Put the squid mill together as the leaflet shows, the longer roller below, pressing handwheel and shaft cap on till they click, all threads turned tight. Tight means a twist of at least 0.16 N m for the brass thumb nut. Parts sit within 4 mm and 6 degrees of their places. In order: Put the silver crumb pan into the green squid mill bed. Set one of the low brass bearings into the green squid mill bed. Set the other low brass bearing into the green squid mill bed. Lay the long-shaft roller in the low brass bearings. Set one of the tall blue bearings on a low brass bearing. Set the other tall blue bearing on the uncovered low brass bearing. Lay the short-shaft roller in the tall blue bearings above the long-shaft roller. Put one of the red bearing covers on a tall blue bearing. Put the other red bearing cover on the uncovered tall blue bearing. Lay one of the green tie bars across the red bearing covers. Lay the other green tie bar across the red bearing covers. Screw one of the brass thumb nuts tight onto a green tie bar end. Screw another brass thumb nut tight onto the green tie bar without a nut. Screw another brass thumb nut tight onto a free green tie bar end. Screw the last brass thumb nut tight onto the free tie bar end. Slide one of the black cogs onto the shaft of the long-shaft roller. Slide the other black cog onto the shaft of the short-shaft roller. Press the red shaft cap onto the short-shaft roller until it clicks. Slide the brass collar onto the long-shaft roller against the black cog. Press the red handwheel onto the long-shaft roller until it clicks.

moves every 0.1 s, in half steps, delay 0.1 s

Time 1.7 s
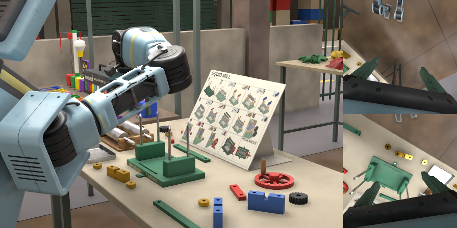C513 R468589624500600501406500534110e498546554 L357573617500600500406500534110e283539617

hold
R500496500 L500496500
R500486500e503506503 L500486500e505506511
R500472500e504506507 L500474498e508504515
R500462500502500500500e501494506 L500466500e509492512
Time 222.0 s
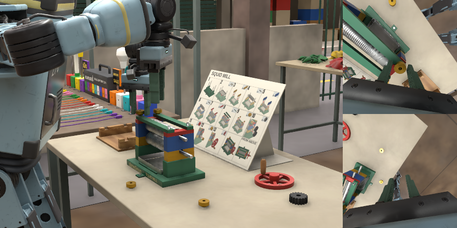C513 R491563541500600500474500403030e434525493 L473596648500600499411500545039e472534725

L500500500500500500461
hold
hold
hold
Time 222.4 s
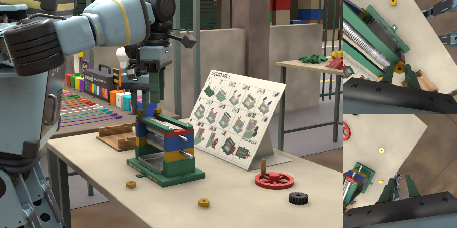C513 R491563541500600500474500403030e434525493 L473596648500600499410500544027e472535725

L502500500500504500500
L502500500500536500500e502492500
L502500500500576500500
L502500500500600500500
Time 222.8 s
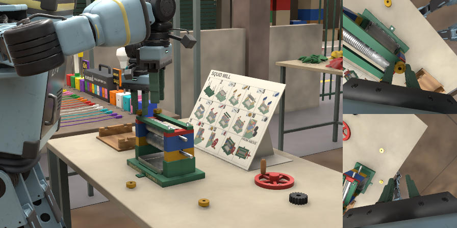C513 R491563541500600500474500403030e434525493 L473596648500600499420500560027e472534725

L502500500500606500500e500488500
L502500500498606500500
L502500500498606500500
L504500499500606500500e501490498
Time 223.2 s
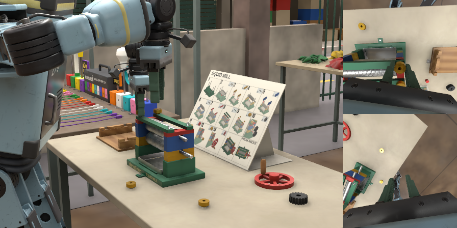C513 R491563541500600500474500403030e434525493 L473596648499600499485501599027e472532725

L504500499500606500500
L504500499498606500500
L504500499498606500500e502490500
L504500499498606500500
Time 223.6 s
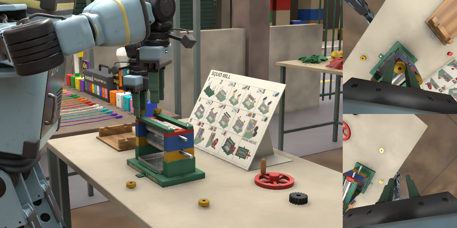C513 R491563541500600500474500403030e434525493 L473596648499600500560501580027e472531724

L503500497498606500500
L503500497498606500500
L501500498498606500500e500490500
L501500498498606500500
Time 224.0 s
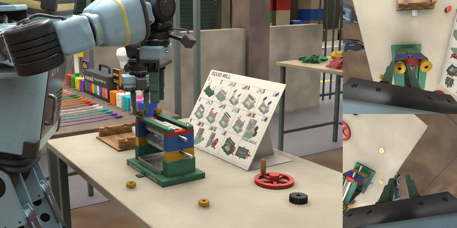C513 R491563541500600500474500403030e434525493 L473596648500600500599500514027e472529724

L501500498498606500500
L501500498498604500500
L501500498498604500500e500492500
L501500498498606500500
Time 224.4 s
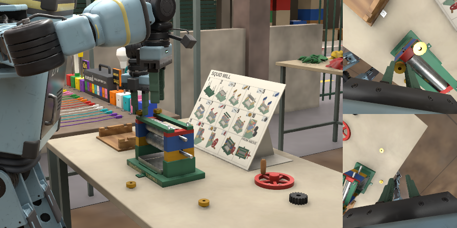C513 R491563541500600500474500403030e434525493 L473596648500600500580500441027e472528724

L501500498498606500500
L501500498499606502500e500494500
L501500498499606502500
L502500500500606500500
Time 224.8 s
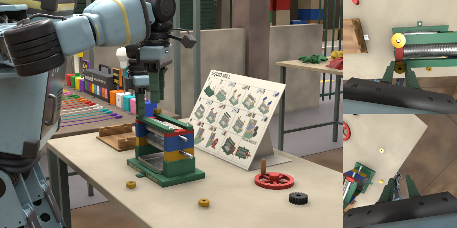C513 R491563541500600500474500403030e434525493 L473596648500600499514499401027e472526724

L502500500500606500500e500492498
L502500500500604500500
L502500500500604500500
L502500500500606500500e500494500
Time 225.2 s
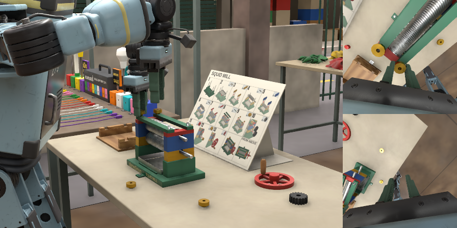C513 R491563541500600500474500403030e434525493 L473596648500600499440499420027e472525724

L502500500500602500500
L502500500500570500500
hold
hold
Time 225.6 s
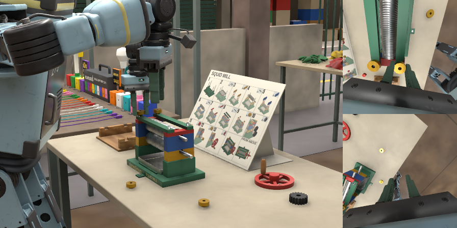C513 R491563541500600500474500403030e434525493 L473596648500600499405500468027e472524723

L502500500500500500500
hold
L502500500500500500512
hold
hold
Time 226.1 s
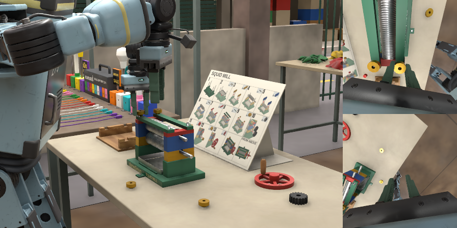C513 R491563541500600500474500403030e434525493 L473596648500600499405500469029e472524723

hold
L500500500500496500500
L500500500500464500500
L500500500500424500500e500500502
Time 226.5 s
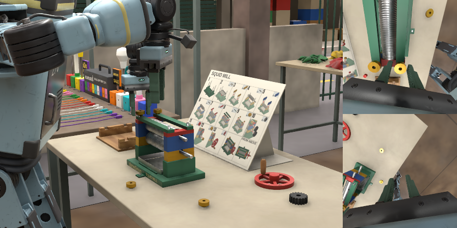C513 R491563541500600500474500403030e434525493 L473596648500600499405500468039e472524723

L500502500500400500500
L500500500500396500500
L500500500500396500500e500502502
L498500500500396500500
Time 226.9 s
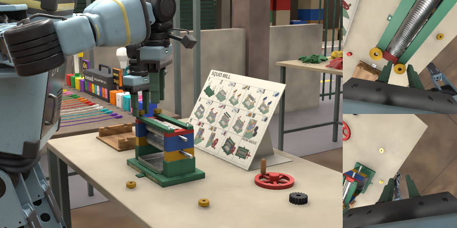C513 R491563541500600500474500403030e434525493 L473596648500600499445499417039e472525724

L498500500500396500500
L500500500500394500500
L500500500500394500500e500502500
L502500500500396500500
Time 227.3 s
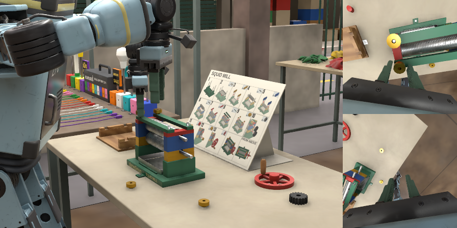C513 R491563541500600500474500403030e434525493 L473596648500600499520499402039e472527724

L500500500500396500500
L500500500500396500500
L500500500500396502500e500502500
L500500500500394502500
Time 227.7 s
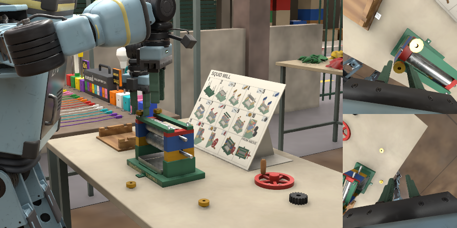C513 R491563541500600500474500403030e434525493 L473596648500600499583499445039e472528724

L500500500500394500500
L500502500500396500500
L500500500500396500500e500504500
L500500500500396500500
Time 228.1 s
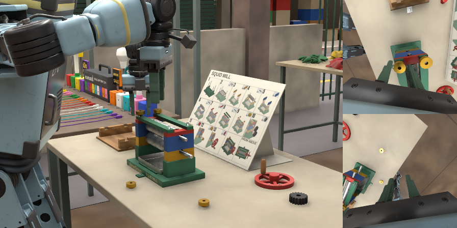C513 R491563541500600500474500403030e434525493 L473596648500600499598500520039e472529724

L500500500500396502500
L500500500500394502500
L500500500500394500500e500504500
L500500500500396500500
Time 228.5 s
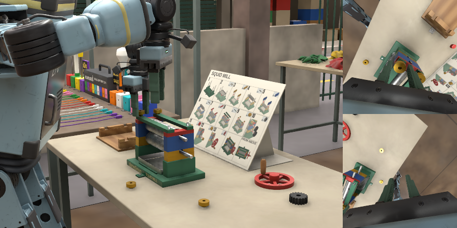C513 R491563541500600500474500403030e434525493 L473596648499600499555501584039e472531725

L500500500500396500500
L500500500500396500500
L498500500500396500500e498504500
L500500500500396500500
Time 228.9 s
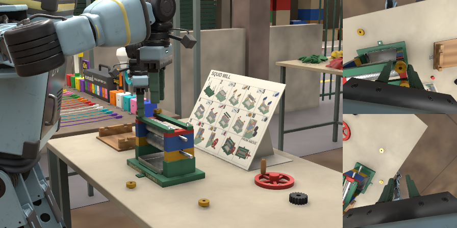C513 R491563541500600500474500403030e434526493 L473596648500600499480501598039e472533725

L500500500500396500500
L500502500500398502500
L500500500500430502500e500502498
L500500500500472500500
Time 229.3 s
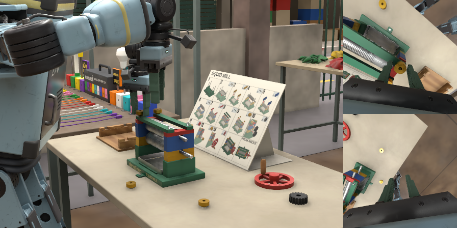C513 R491563541500600500474500403030e434525493 L473596648500600499417500556039e472535725

hold
L498500500500500500461
L500500500
hold
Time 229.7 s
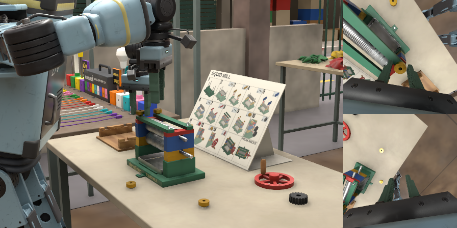C513 R491563541500600500474500403030e434525493 L473596648500600499411500545037e471534725

hold
L502500500500504500500
L502500500500536500500
L502500500500576500500
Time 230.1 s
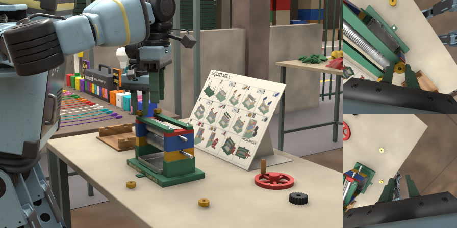C513 R491563541500600500474500403030e434525493 L473596648499600499411500546027e471534725

L502500500500600500500
L502500500500606498500e501488498
L502500500500606498500
L502500500500606500500
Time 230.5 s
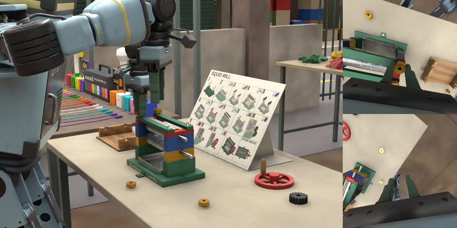C513 R491563541500600500474500403030e434525493 L473596648500600499457501591027e472533725

L504500499500606500500e502490500
L504500499498604500500
L504500499498604500500
L504500499498604500500e502490500
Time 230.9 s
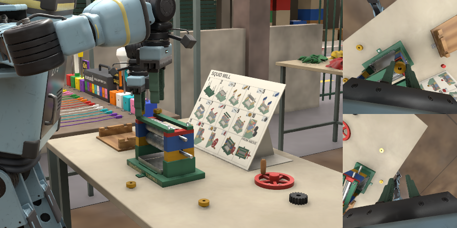C513 R491563541500600500474500403030e434525493 L473596648499600500534501594027e472531724

L503500497498606500500
L503500497498606500500
L501500498498604500500e498492500
L501500498498604500500
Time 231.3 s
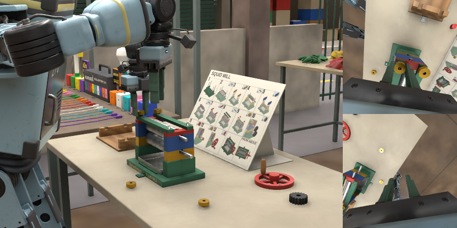C513 R491563541500600500474500403030e434526493 L473596648500600500591500542027e472530724

L501500498498606500500
L501500498498606500500e500492502
L501500498498604500500
L501500498498604500500
